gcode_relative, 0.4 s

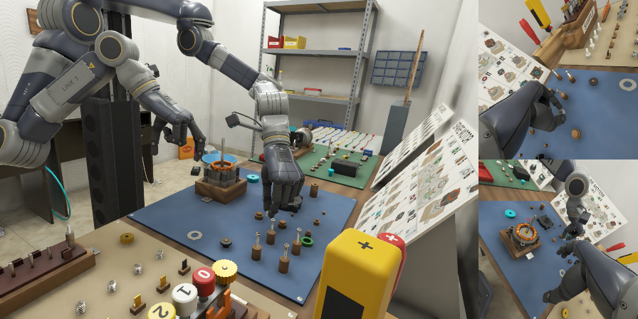R 338 -151 144, 0 0 -100, 91 41 0, 86, tips 15 -4 124, 23 97 126, 7 97 125, -10 40 66, -22 39 60. L 556 -92 48, -6 -7 -100, -76 65 0, 3, tips 15 -34 125, 16 -60 125, 7 -44 68, -10 -41 61, -21 -40 55. Base. Camera 764 -585 332, -49 82 -32, 85 53 6

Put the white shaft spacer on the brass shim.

T2 G91 G1 X-46.9 Y20.9 Z60.0 A0.2 B-0.2 C-1.4 S0.1
